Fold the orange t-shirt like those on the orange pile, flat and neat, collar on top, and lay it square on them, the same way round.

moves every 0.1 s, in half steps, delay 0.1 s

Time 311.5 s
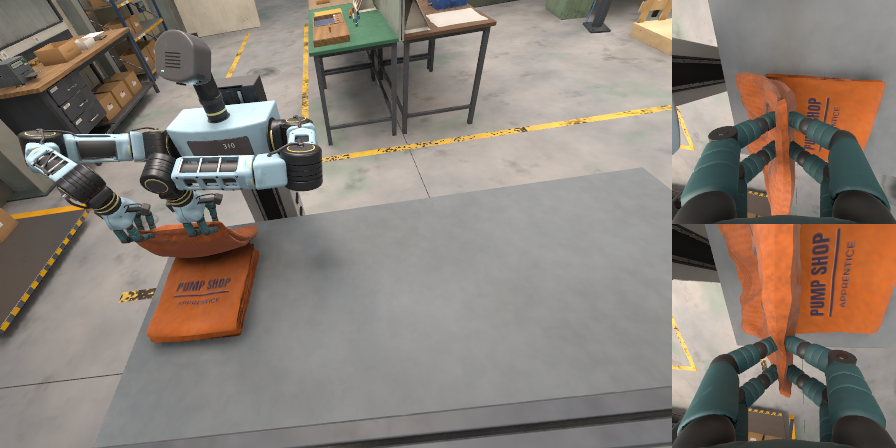C546 R348645399500598520498520402001t518489629i519507628m481508629r481489630e289592437 L394645399500598521503521402003t519509628i519490629m481490629r481509628e469603398

R501498502
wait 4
R502502496503500501500 L501504497
R502508492 L502508492
R501512486 L503514485503500501500
R502516483503500501500 L504516482
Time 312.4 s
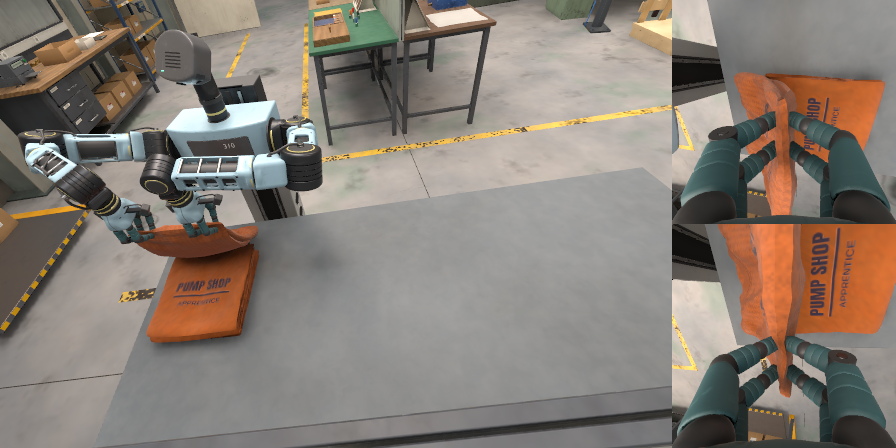C546 R348646398500598522498522402001t518489629i519507628m481508629r481489630e290593436 L394646398500598521503521402003t519509628i519490629m481490629r481509628e469604398

R503518480 L503518480504500500500
R502520478503500501500 L502518478
R501522477504500500500 L502520476503502501500
R501522474 L501522474504502502500
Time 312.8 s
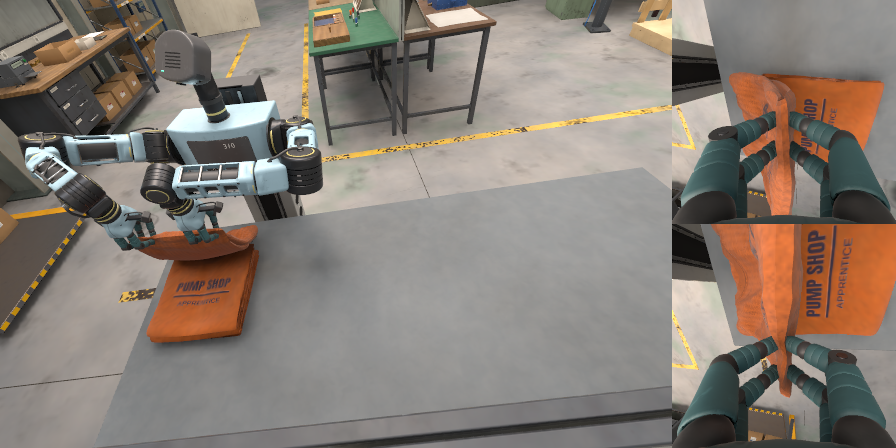C546 R348649394500597523498523403001t518489629i519507628m481508629r481489630e292594433 L394649395500597523503523403003t519509628i519490629m481490629r481509628e469606397

R501524474504502500500 L503524473504500502500
R503524473 L503526473504500500500
R502526471503500501500 L503528473504500500500
R502528471503500501500 L502528471504500500500
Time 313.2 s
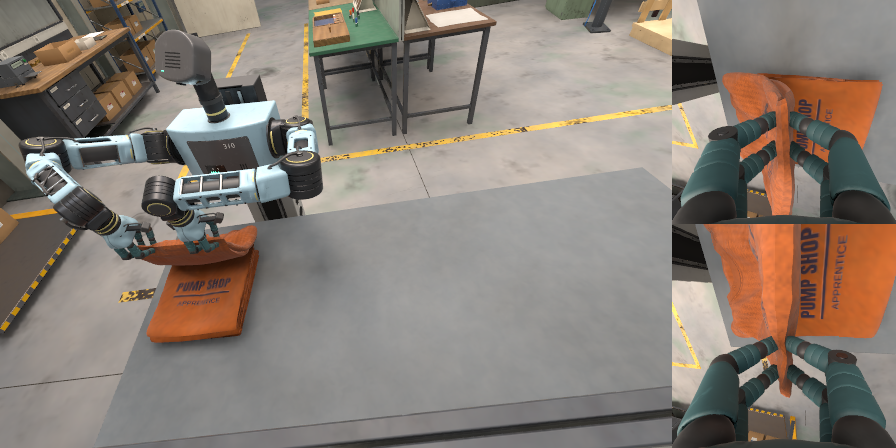C546 R348653390500597526498526403001t518489629i519507628m481508629r481489630e294595429 L394653390499597526503526403003t519509628i519490629m481490629r481509628e468609397

R502530471504500500500 L501528469
R502530471504500500500e524510473 L502530471504500500500
R502532471504500500500e524512473 L502532471504500500500
R502532471504500500500e525510474 L502532471505500501500
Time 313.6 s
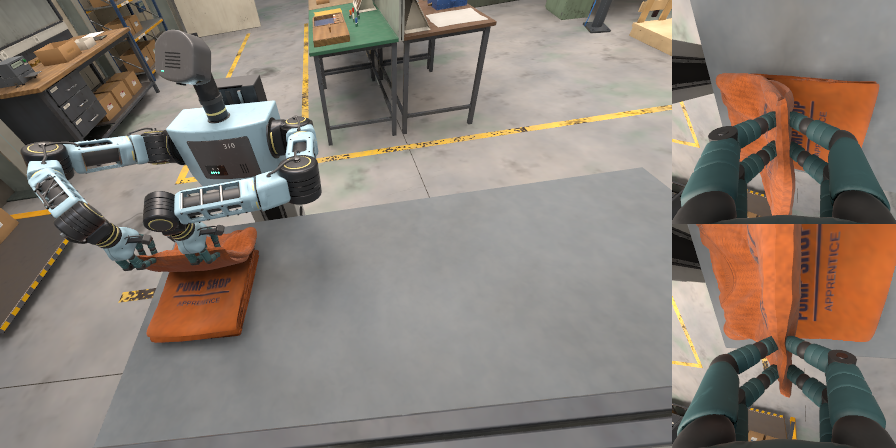C546 R348658384500596528498528404001t518489629i519507628m481508629r481489630e297597425 L394658385500596528503528404003t519509628i519490629m481490629r481509628e466611396

R500532472504500500500 L502534471505500501500
R500534472505500501500 L503534473
R501534474 L503534473504500500500
R501534474505500501500 L501534474504500500500
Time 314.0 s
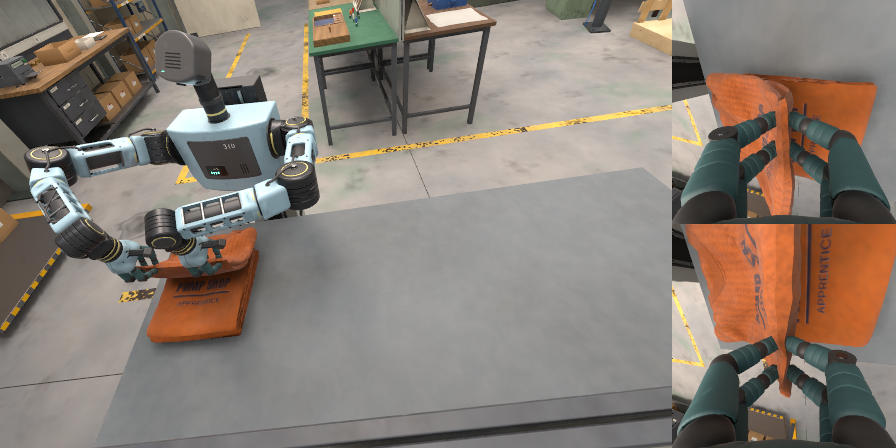C546 R348664380500595532498532405001t518489629i519507628m481508629r481489630e301600421 L395664380499595531503531405003t519509628i519490629m481490629r481509628e464615395

R501534474 L501534474504500500500
R501534474504500500500 L502534476
R502534476 L502534476504500502500
R502532478504500500500 L503532477505500501500
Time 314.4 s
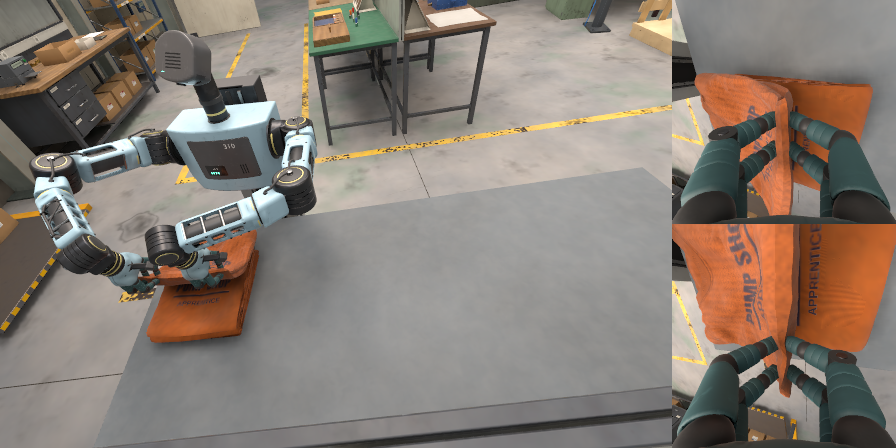C546 R348669375500594534498534406001t518489629i519507628m481508629r481489630e305603417 L395669376500594534503534406003t519509628i519489629m481490629r481509628e461618395

R503530480 L502530478
R503530480503500501500 L503530480
R501528481503500501500 L501528481503500501500
R502526483503500501500 L502528483
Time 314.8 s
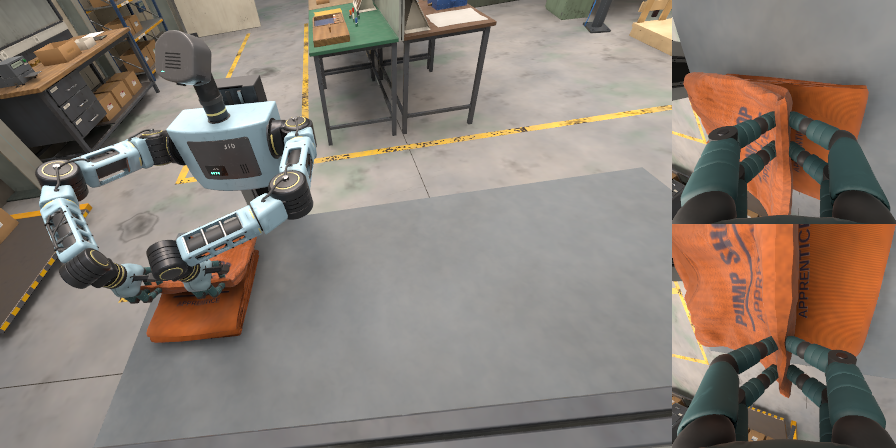C546 R348675371500593536498536407001t518489629i519507628m481508629r481489630e308607414 L395675372499593536503536407003t519509628i519489629m481490629r481509628e459621395

R500524484503500501500 L501526486503500501500
R501524486503502501500 L501524486503500501500
R500522488 L502520487
R501518490503500501500 L501518490
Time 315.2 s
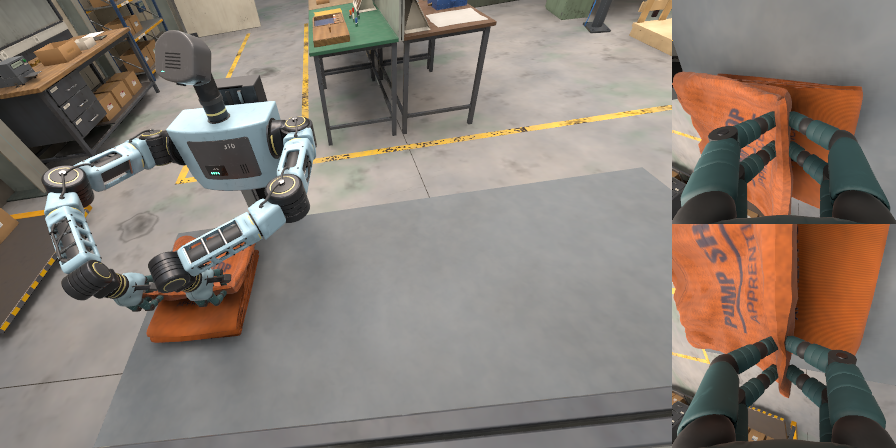C546 R348679368500592538498538408001t518489629i519507628m481508629r481489630e311610412 L395679369499592538503538408003t519509628i519489629m481490629r481509628e456623395

R501512495 L501512495502500499500
R502506499500500500500
hold
hold
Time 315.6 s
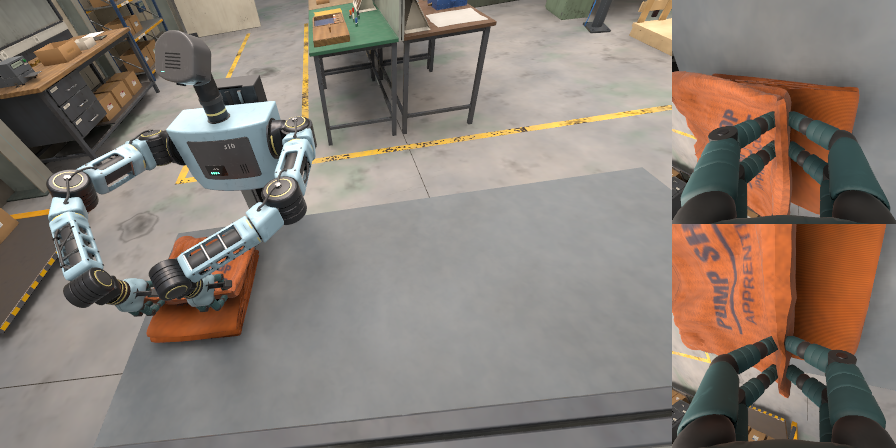C546 R348681367500592539498539408001t518489629i519507628m481508629r481489630e312611411 L395681368499592539503539408003t519509628i519489629m481490629r481509628e454624395

R501498502
hold
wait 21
R500500500 L503500501
R501500497 L503500498
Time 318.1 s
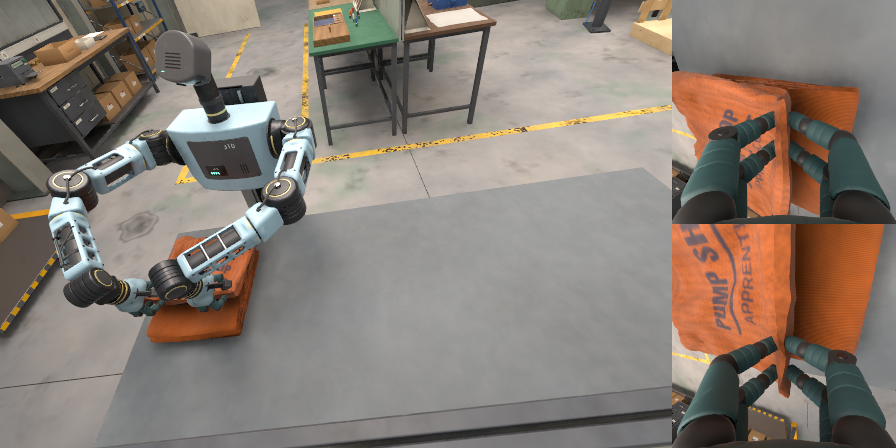C546 R348681367500592539498539408001t518489629i519507628m481508629r481489630e313611411 L395681368499592539503539408003t519509628i519489629m481490629r481509628e454624395

R501502495502498499500 L502502496
R502504492 L501504495
R501506490 L501508495501498502500
R501508490501498502500 L502510492
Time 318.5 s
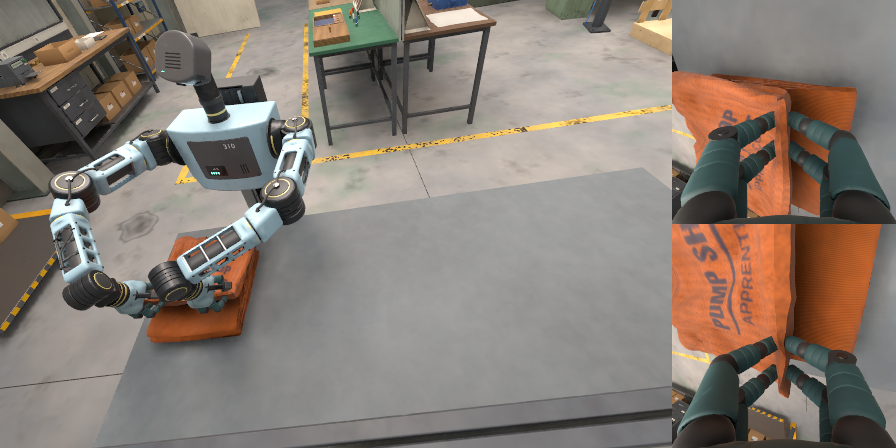C546 R348682365500592540499540408001t518489629i519507628m481508629r481489630e314613410 L395682366499592539503539408003t519509628i519489629m481490629r481509628e453624395

R501510490 L502512492
R501514490 L502512492500498500500
R500516488500498500500 L502514492
R500518488 L502516492500498500500
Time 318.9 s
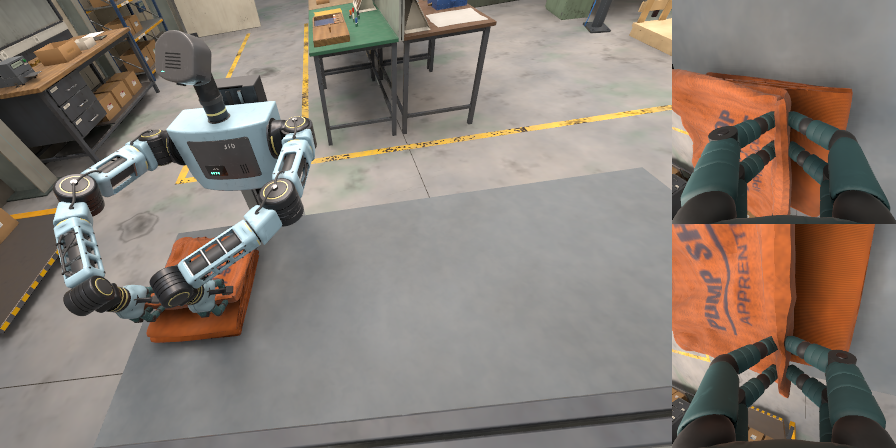C546 R348684363499592540499540408001t518489629i519507628m481508629r481489630e317615409 L395684365498592540504540408003t519509628i519489629m481490629r481509628e451625395

R500516488500498500500 L502518492
R500518488 L502518492500498500500
R501518490500498500500e530512488 L501518493500498500500
R501516490500498500500e530514488 L501516493
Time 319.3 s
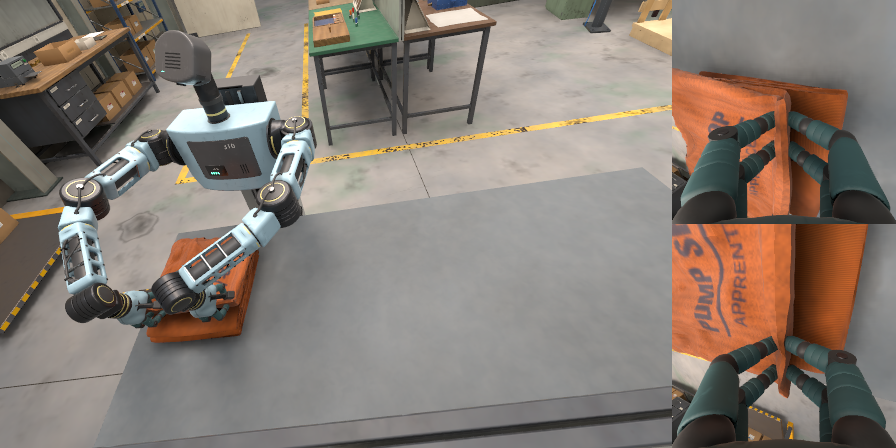C546 R348687361499591541500541409001t518489629i519507628m481508629r481489630e320617408 L395687363498592540505540408003t519509628i519489629m481490629r481509628e449627396

R502514492 L501516495500498500500
R501512495500498500500 L502514496
R501508497
hold
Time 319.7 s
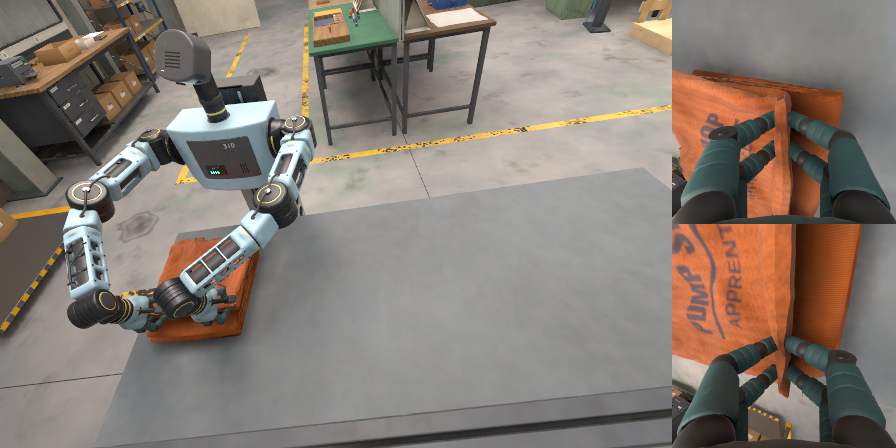C546 R348689360499591541501541409001t518489629i519507628m481508629r481489630e323618407 L395690362498592540506540409003t519509628i519489629m481490629r481509628e447628396

hold
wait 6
L502500503503500501500
hold
hold
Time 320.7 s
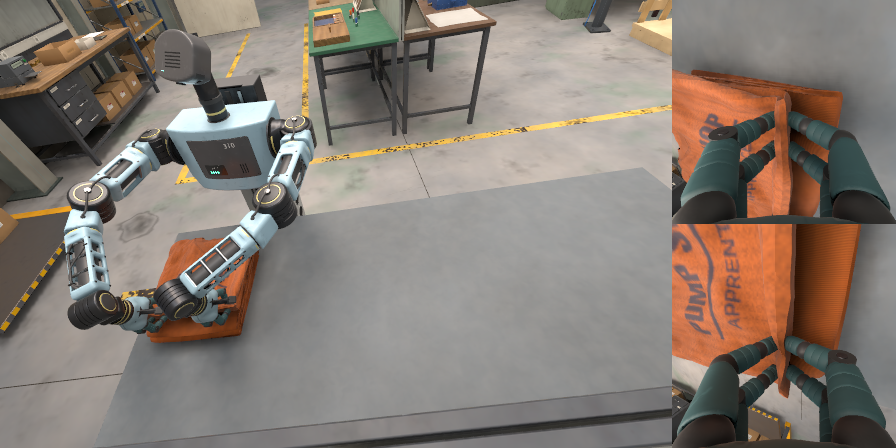C546 R348690359499591541502541409001t518489629i519507628m481508629r481489630e323619407 L395690362498591541506541409003t519509628i519489629m481490629r481509628e447628396

L502498503500500500500
hold
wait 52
R501500502 L501500502
Ri500474484m500472482r500531481
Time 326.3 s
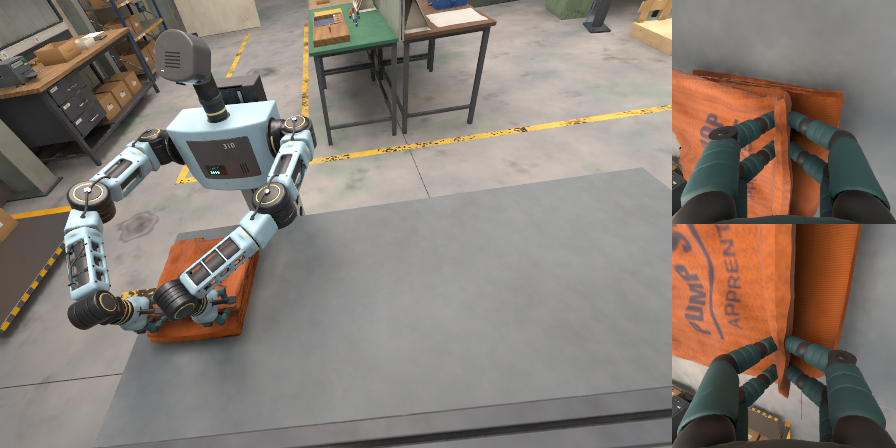C546 R348690359499591541502541409001t518489629i519507628m481508629r481489630e323619407 L395690362498591541506541409003t519509628i519489629m481490629r481509628e447628396

R502502499t501516492i500477487m500475485r500528484 L502502499t500485493i500528484m500527484r500475486
R501504497t501513494i500482491m500480489r500523488 L502504499t500488494i500524487m500524487r500479489
R501504497t500511495i500485492m500483491r500520489 L502504496t500489495i500522488m500522488r500480490
R502502496498500501500t500508497i500490495m500488494r500515493 L502504496497500499500t499493497i500516492m500516492r500486494
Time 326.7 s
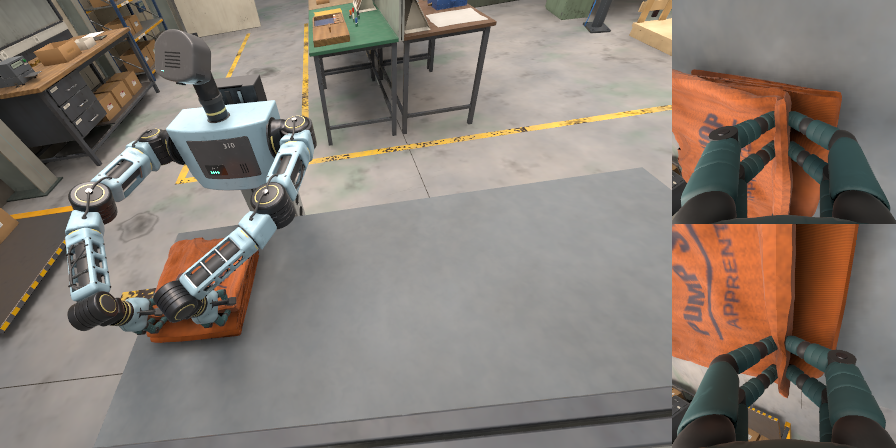C546 R348690359499591541502541409002t519489629i519507628m481508629r481489630e324619406 L395690361498591541506541409003t519509628i519489629m481489629r481509628e446628396

R501500495496500500500t500499500i500502500m500501499r500502498 L501502495496500500500t499502501i500503499m500503499r500499500
R501500495494500501500t500493502i500510503m500509502r500494501 L502500496493500499500t500509502i500494501m500494501r500508502
R501498495493500499500t500491502i500512503m500512502r500491501 L502498496493500499500t500511502i500490501m500490501r500512502
R501498495491500500500t500490501i500513502m500512502r500489501 L502498496491500500500t500511502i500488502m500489502r500512502
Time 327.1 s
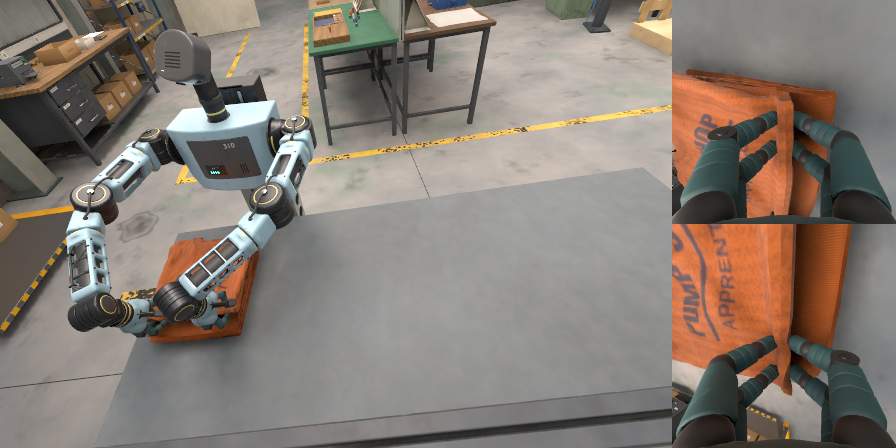C546 R348691357498592538502539408016t518483631i519515631m481515630r481484631e324620406 L395691360498592538506538408016t519517630i519485630m481484630r481515630e446628396

R501498495491500500500r500491501 L501498495491500500500i500490501m500491501r500510501
R501496497491500500500m500505500r500495500 L501496495491500500500t500504500i500495500r500505500
R501496497493500499500t500496500i500505500m500505500r500495500 L504496495493500499500t500504500i500495500m500495500r500505500
R500496496493500499500r500497500 L502496496493500499500i500497500r500503500
